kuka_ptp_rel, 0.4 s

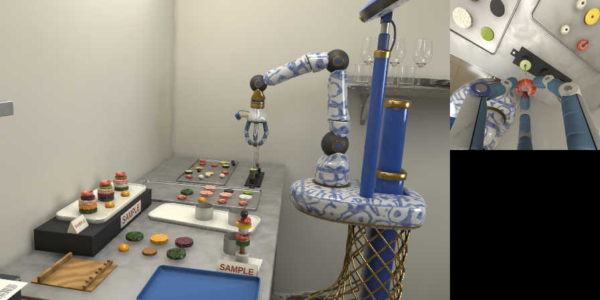R joints -9 -2 -7 117 -1 65 89, 392 9 190, 0 0 -100, 5 -100 0, 29, tips 0 -22 146, 21 11 146, -19 11 146. Torso joints 506. Base. Camera 233 1734 498, 16 -97 -20, -98 -17 4

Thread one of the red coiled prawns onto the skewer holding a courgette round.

PTP_REL {A1 0.32, A2 5.09, A3 0.05, A4 7.32, A5 0.75, A6 -12.36, A7 -0.62}
GRIP(14.6)
SET_index({index_x -0.7, index_y 1.1, index_z 0.9})
SET_middle({middle_x -0.5, middle_y 0.0, middle_z 1.1})
